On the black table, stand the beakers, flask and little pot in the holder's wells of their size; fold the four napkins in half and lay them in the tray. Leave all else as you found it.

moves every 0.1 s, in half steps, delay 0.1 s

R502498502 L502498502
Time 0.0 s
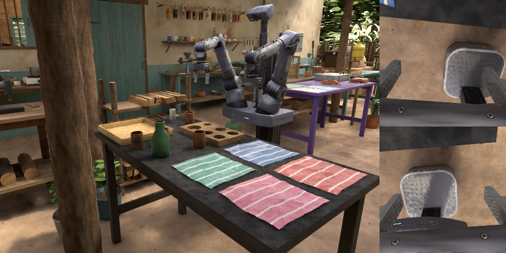C516 R518564722500600500438500578110e551494793 L586578635500600500438500578110e648495677

R496502501 L492500507
R485506501500500500495 L479500514
R473510500 L458502522
R463514500500500500496 L444504529500500500496
R455518500 L433504536
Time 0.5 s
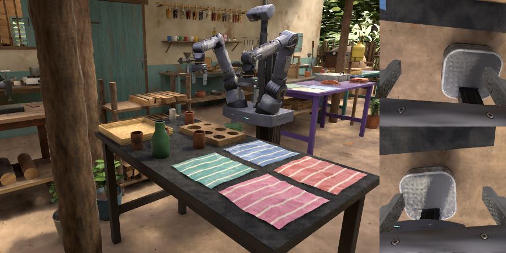C516 R513566722500600500438500578101e549495790 L578579639500600500438500578110e643496675

R449522501500500500496 L422504540500500500494
R447522500 L417504543
R445522498500500502495 L416506545
R445522498 L414506545500500502500
R445522500500500500496 L415506543500500502497
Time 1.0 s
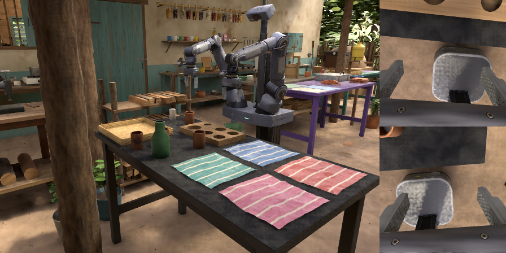C516 R498572721500600500438500578092e542498784 L556581650501600500438500578104e627499673

R447522500 L419504542
R445524498498500500496 L416506545
R447524499 L417506543
R445524498500500502496 L414506545500500502496
R447528497 L417504543
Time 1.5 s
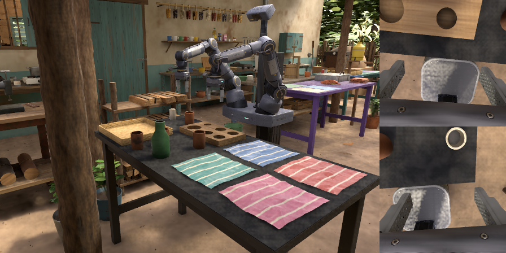C516 R483579721501600500438500578080e534503778 L533583661500600500438500578097e608505674

R454532496500500502497 L417504543
R460540495 L419510543
R466544495 L423518542500500500495
R473550494 L427530545
R479554493500500500496 L433544543
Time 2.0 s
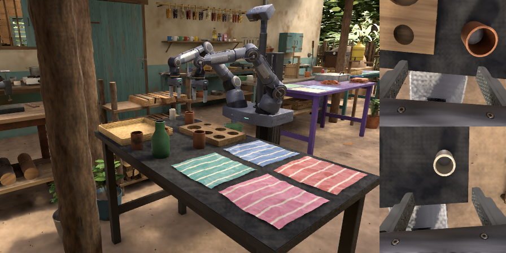C516 R472590719500600500438500578077e526510772 L511587673501600500437500578092e588517680

R483550494 L444550539
R487542495 L458548534
R491532496 L470538526
R495524497 L480528518500500502497
R498512498 L490516510500500502497
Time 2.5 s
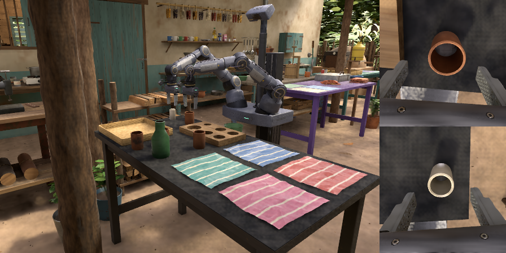C516 R468601718500600500438500578073e522516769 L499599681500600500437500578092e577527685

L499504504500500500497
hold
hold
hold
hold
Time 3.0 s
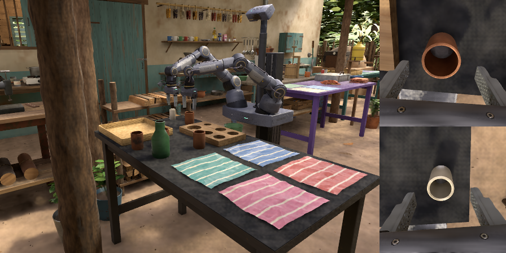C516 R468602718500600500438500578073e522516769 L499599681501600500437500578089e576528686

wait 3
L504498499
R504498499
L504496499
hold
hold
R504498501500500500497 L504502501
R504508501 L502510500
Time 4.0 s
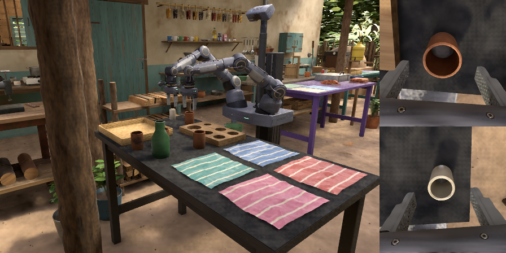C516 R468602718500600500438500578073e522516769 L499599681501600500437500578089e576527686

R502520500 L502522498500500502493
R502534498 L502538498
R502542498500500500494 L502548498
R502546498 L502550498
R504542499500500502494 L502544498500500500494
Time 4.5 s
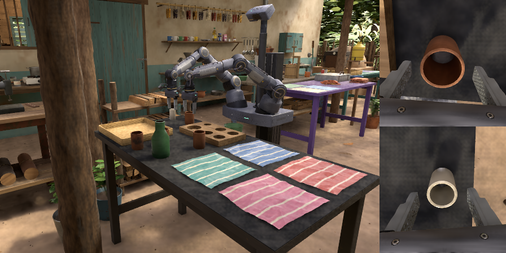C516 R469610717501600500438500578064e519519767 L499608681500600500437500578082e575530685

R504532499 L502534498
R502520500 L504524501
R502510500 L502510500
R502502500500500500500
L502498498
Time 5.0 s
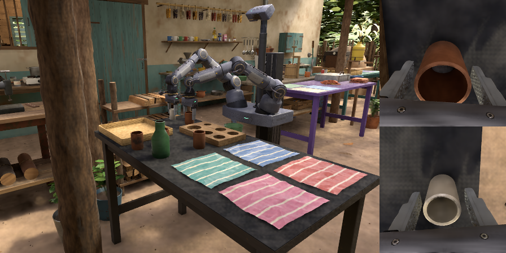C516 R469617717500600500438500578058e518521766 L499615681500600500437500578076e574532684

R502496498500500500494 L502498498500500500494
hold
hold
hold
R502498500500500500494
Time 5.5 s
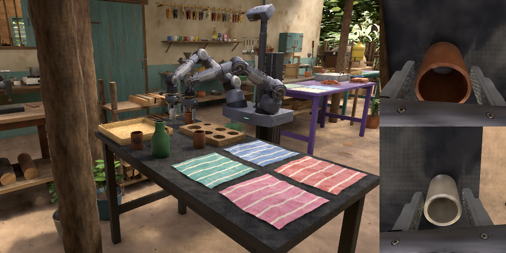C516 R469617717500600500438500578052e518521766 L499615681500600500437500578070e574533684

L504498501500500500494
R502498500500500500494
L502498500500500500494
R504498501500500500494
L502498500500500502494
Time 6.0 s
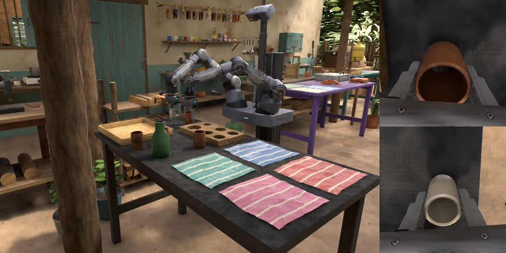C516 R469617717500600500438500578041e518521766 L499615681501600500437501578059e574533684

hold
hold
hold
L502498500502500500500
hold
hold
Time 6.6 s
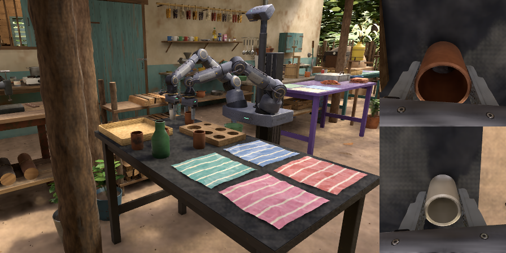C516 R469617717500600500438500578041e518521766 L499615681500600500437500578059e574532684

R502484500 L502484500
R502468500 L502466500
R502446498 L502444500
R504434499 L505430497
R508424493 L510422490
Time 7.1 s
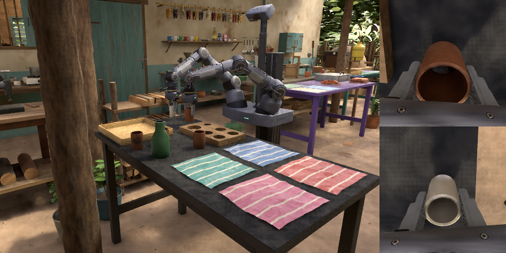C516 R469607717500600500438500578041e521517768 L499605681500600500437500578059e576529685

R516424485 L521424478
R533444464 L538448457
R549470445 L553476438
R559490435 L560492425
R559498435 L559496427
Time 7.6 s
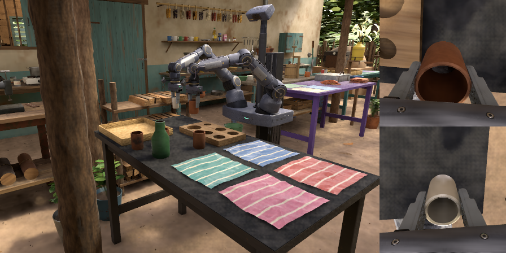C516 R478595707500600500438500578041e526513764 L509594668500600500437500578059e586520678

R559498435 L561498429e544482457
R557498437 L559498429
R557498435 L559498427
R557498437 L558498431
R559498437 L558498431
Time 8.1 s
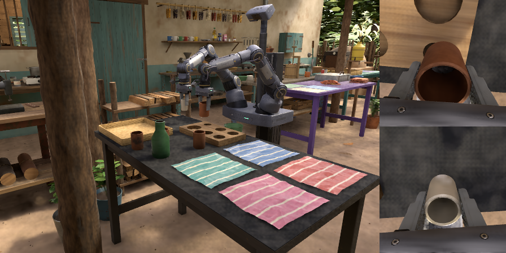C516 R493595689500600500438500578041e531514754 L524594649500600500437500578059e598515669

R559498437 L559496429
R557498435 L559498429
R557498437 L558498431
R557498437 L558498431
R557498437 L558498431
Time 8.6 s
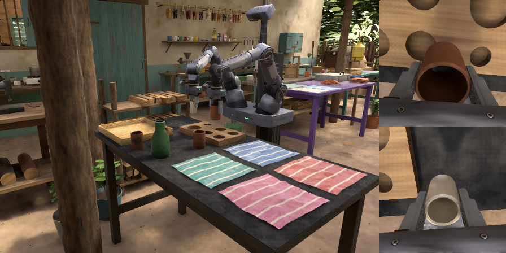C516 R509595672500600500438500578041e537517742 L540594629500600500437500578059e608513662

R557498437 L558496431
R557498437 L558496431
R559500437 L558498431
R556504441 L556502432
R540520458 L542518450
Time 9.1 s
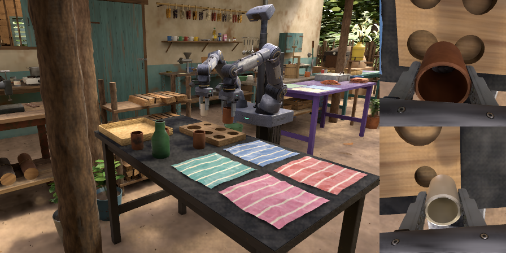C516 R524596654500600500438500578041e545525729 L555594611500600501437499578059e616514656

R522536476 L525534471
R508536492 L510536490
R502526500 L502528498
R499512504 L502514502498500500500
hold
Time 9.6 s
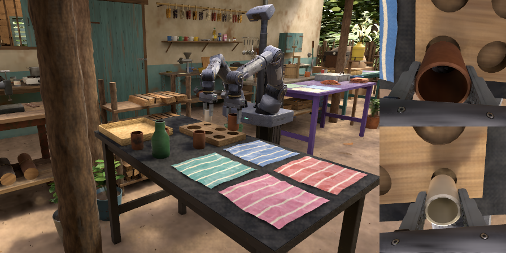C516 R527603651500600500438500578041e546529726 L559603606500600500437500578059e616517653

hold
R502498502
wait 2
R499498504 L499496504
R499498506 L497496505
hold
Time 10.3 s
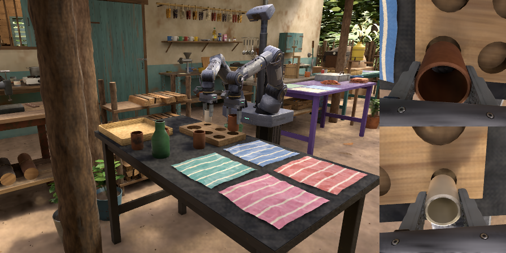C516 R527604651500600500438500578041e546529726 L558602606500600500437500578059e616517653

hold
hold
R499502504 L502502502
R499508504 L502506502
R499512504 L500510500
R499514504 L500512500
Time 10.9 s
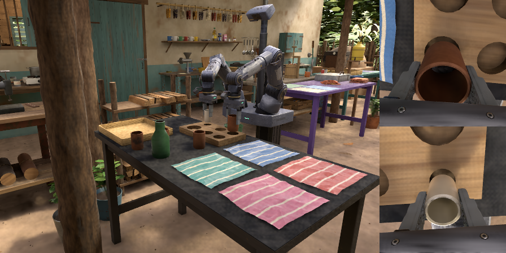C516 R526605651500600500438500578041e546529726 L558604606500600500437500578059e616517653

R499514504 L500512502
R500514502 L502512502
R500514502 L502512502
R500514502 L502514502
R501512504 L499514504
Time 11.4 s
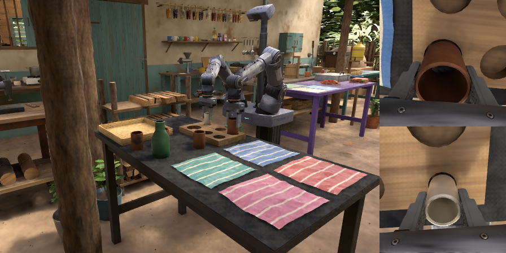C516 R526609651500600500438500578041e545531725 L558608606500600500437500578059e615519652

R501512504 L499512504
R500510502 L499508504
R500508502 L502506502
hold
hold
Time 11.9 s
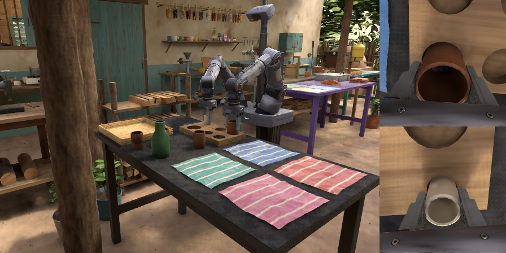C516 R526613651500600500438500578041e545531724 L558611606500600500437500578059e614520651

hold
R502500502 L500500502
R502504502 L500502502
R502506502 L500504502
R500504502 L500504502
R500504502 L502504502
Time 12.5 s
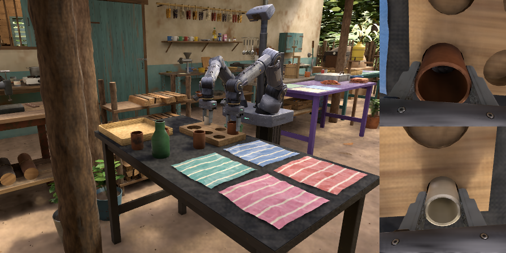C516 R526614651500600500438500578041e545532724 L558612606500600500437500578059e614520651

R500506502 L502504502
hold
hold
R500504502500500500519 L502502502502500500519
R500500502 L501500504
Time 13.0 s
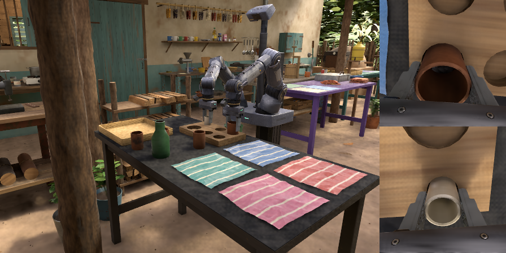C516 R526614651500600500438500578041e545532724 L558612606500600500437500578059e614521651

hold
R501500504 L501500504
R501498504
hold
hold
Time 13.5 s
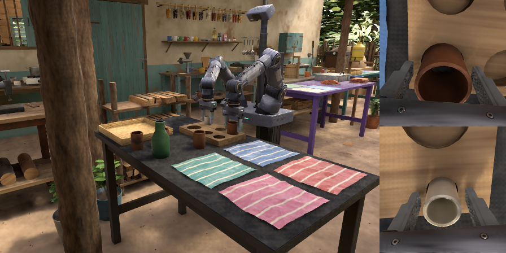C516 R526614651500600500438500578060e545532724 L558613606500600500437500578078e614520651

R502496502 L502496502
R502482502 L502486502
R502466502 L502474502500500500504
R500446502 L500460502
R499432506 L499450504498500500506
R498428520500494500500e494470525 L499448504
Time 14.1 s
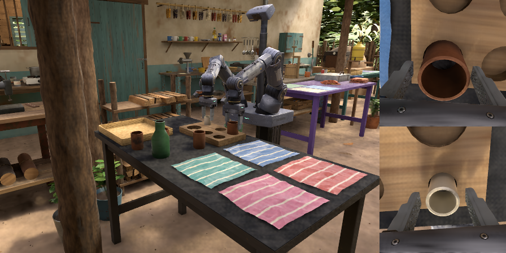C516 R526605651500600500438500578060e546529726 L558607606500600500437500578078e616518652

R495434540500488500500 L502450502
R491458561500478500500 L502462502
R487482577500470500497 L501474504
R485492587500466500500
R486496591500466500500 L500494502
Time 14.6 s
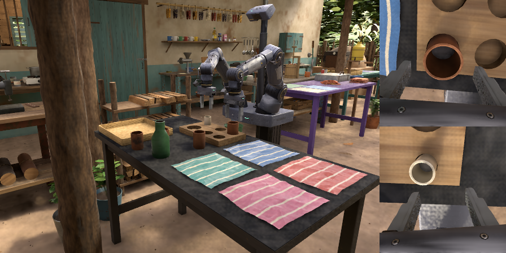C516 R524594665500600500424500566060e542515741 L558597606500600500437500578084e617515654

R486496591500468500500
R484496591500468500500
R484498589500468500500
R484498591502466500497
R486498589502466498500
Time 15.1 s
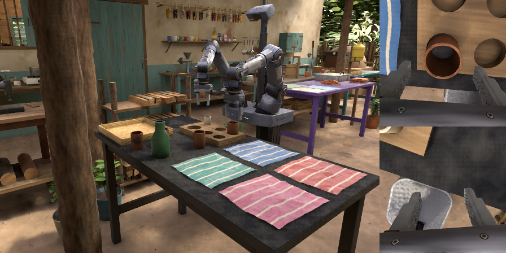C516 R520594688500600499408500540054e538505761 L558597606500600500437500578084e617515654

R486496591500466498500
R486496589500468500500
R484498591500466500497
R486498589502466500500
R486498589502468500500
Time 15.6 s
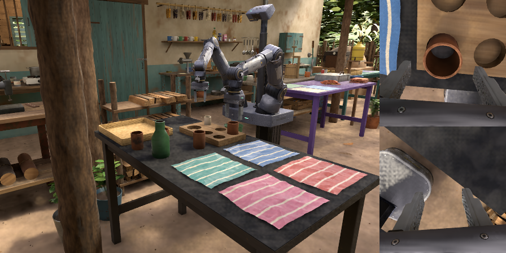C516 R515593712500600500400500509051e539500781 L558597606500600500437500578084e617515654

R487496579500472500500
R489498567500476500500
R493498550500482500500
R497498530500488500500
R498498516
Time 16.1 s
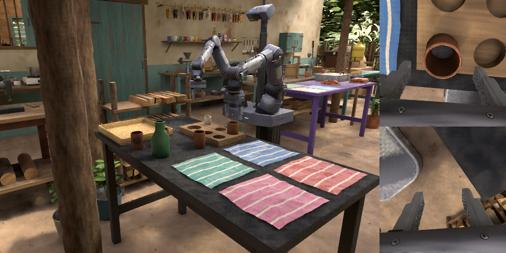C516 R512593730500600499401500487051e543497793 L558597606500600500437500578084e617515654

hold
hold
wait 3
R500500500 L502498500
hold
hold
